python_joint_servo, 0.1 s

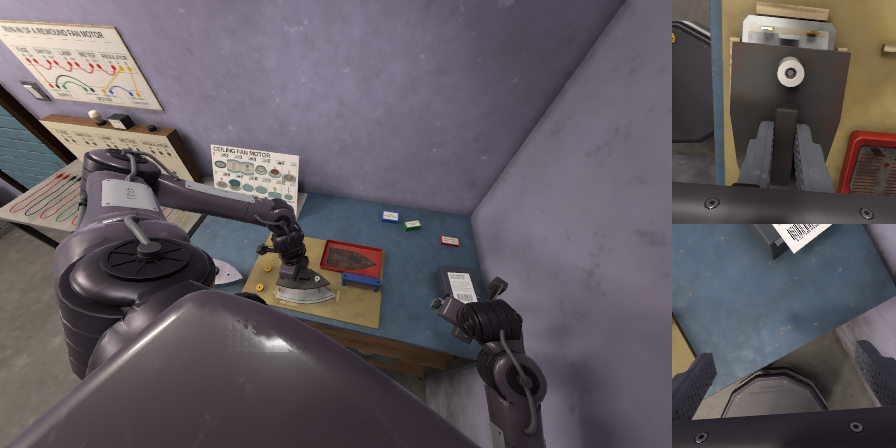R joints -5 12 -24 119 -14 -91 41, 433 -100 237, 34 0 -94, 0 -100 0, 110. L joints 57 78 -98 111 -53 -20 51, 317 354 137, 0 0 -100, 91 41 0, 16. Torso joints 932. Head 36 51. Camera 117 48 837, 51 37 -78, 59 -81 0
right.servo_j([-0.095, 0.202, -0.411, 2.081, -0.253, -1.592, 0.709])
right.gripper.move(0.110)
left.servo_j([0.994, 1.354, -1.712, 1.935, -0.928, -0.351, 0.895])
left.gripper.move(0.016)
torso.move(0.932)
head.move(0.629, 0.891)

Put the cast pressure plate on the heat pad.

right.servo_j([-0.097, 0.202, -0.410, 2.082, -0.253, -1.591, 0.709])
left.servo_j([0.998, 1.358, -1.709, 1.942, -0.935, -0.350, 0.899])
left.gripper.move(0.000)
head.move(0.627, 0.892)
